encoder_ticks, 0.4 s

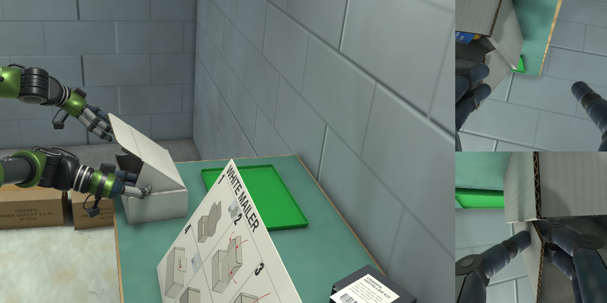R joints -52 -14 80 -79 -73 4, 445 -47 920, 88 24 -40, -28 96 -3, 0, tips 0 -8 143, 12 8 147, -12 6 145. L joints -1 -31 107 -49 -33 -49, 428 226 954, 75 -28 -60, 25 96 -13, 86, tips 0 52 145, 12 -51 147, -12 -51 146. Torso joints 814. Base. Camera 155 -1060 1585, 39 79 -47, 91 -42 6
1461,1885,2957,1150,1219,2094,0,0,-8,143,12,8,147,-12,6,145,2042,1697,3267,1488,1672,1491,86,0,52,145,12,-51,147,-12,-51,146,814,0,0,2048

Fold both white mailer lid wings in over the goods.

1464,1886,2956,1156,1223,2083,0,0,4,139,12,-20,128,-12,0,142,2166,1910,3195,1970,1434,962,86,0,52,145,12,-51,146,-12,-51,146,814,0,0,2048
